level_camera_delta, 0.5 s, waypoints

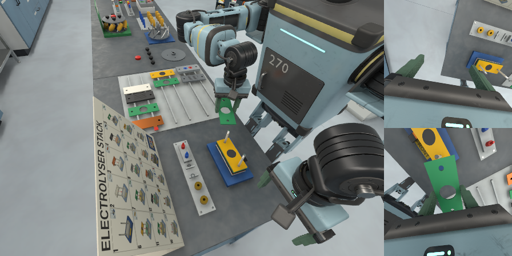R 152 457 483, 0 100 0, -100 0 -3, 55. L 211 393 112, 0 100 0, -36 0 93, 110. Base. Camera 619, 4 76 64, 100 -6 0

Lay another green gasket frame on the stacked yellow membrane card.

R528509378499463500498 L500500500 B500500500
